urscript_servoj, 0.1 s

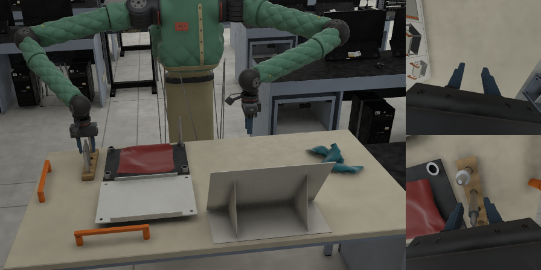R joints 56 79 -82 115 72 -69 38, 583 -506 103, 0 0 -100, 1 -100 0, 44. L joints 84 45 -98 108 82 -79 -29, 734 173 227, 0 0 -100, -100 5 0, 38. Torso joints 830. Base. Camera 2310 -169 1029, -88 9 -46, 11 99 -2
servoj([0.9702, 1.3733, -1.4354, 1.9999, 1.2567, -1.2066, 0.6678]) # right
rq_move(152) # right
servoj([1.4729, 0.7886, -1.7118, 1.8891, 1.4277, -1.3875, -0.5006]) # left
rq_move(168) # left
set_torso([0.830])
set_base([0.000, 0.000, 0.0000])

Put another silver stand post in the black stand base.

servoj([0.9700, 1.3729, -1.4353, 1.9979, 1.2589, -1.2063, 0.6654]) # right
rq_move(245) # right
servoj([1.4728, 0.7879, -1.7118, 1.8881, 1.4280, -1.3875, -0.5010]) # left
set_base([0.000, 0.000, 0.0005])
